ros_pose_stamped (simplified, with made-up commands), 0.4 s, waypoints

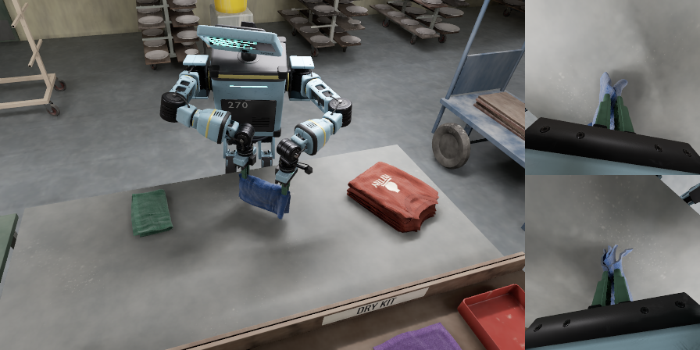R 462 -8 986, 0 1 -100, -87 49 0, 7. L 558 158 985, 0 0 -100, 87 -50 0, 8. Base. Camera 1621 26 2004, -75 3 -66, 1 100 3
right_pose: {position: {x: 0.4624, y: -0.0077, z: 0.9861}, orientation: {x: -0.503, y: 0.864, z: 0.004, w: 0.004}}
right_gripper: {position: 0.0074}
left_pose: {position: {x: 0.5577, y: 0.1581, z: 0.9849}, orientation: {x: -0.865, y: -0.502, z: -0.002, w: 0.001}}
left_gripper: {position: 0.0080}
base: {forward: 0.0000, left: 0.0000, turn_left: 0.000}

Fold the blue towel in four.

right_pose: {position: {x: 0.4966, y: -0.0317, z: 0.9854}, orientation: {x: -0.588, y: 0.809, z: 0.002, w: 0.005}}
right_gripper: {position: 0.0048}
left_pose: {position: {x: 0.5588, y: 0.1533, z: 0.9849}, orientation: {x: -0.812, y: -0.584, z: -0.002, w: 0.001}}
left_gripper: {position: 0.0059}
base: {forward: -0.0006, left: -0.0002, turn_left: 0.000}
